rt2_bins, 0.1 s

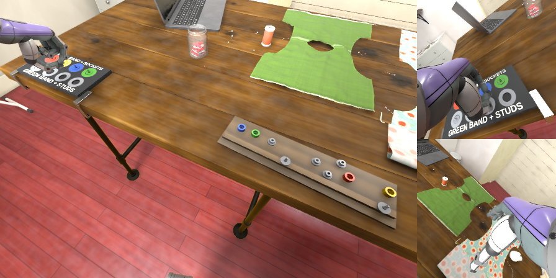R 500 -351 311, 0 0 -100, 100 0 0, 96, tips 15 -12 123, 21 106 124, 4 106 125, -13 107 122. L 544 490 49, 6 -2 -100, -99 15 -7, 0, tips 17 -37 106, 19 -54 108, 6 -43 70, -10 -41 62. Base. Head 11 55. Camera 182 14 354, 56 11 -82, 20 -98 0

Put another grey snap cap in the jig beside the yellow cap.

0 128 128 128 128 128 128 0 128 128 128 128 128 128 128 128 128 128 128 128 132 145 124 129 128 133 255 128 128 128 128 128 128 128 128 128 128 128 128 128 128 128 128 128
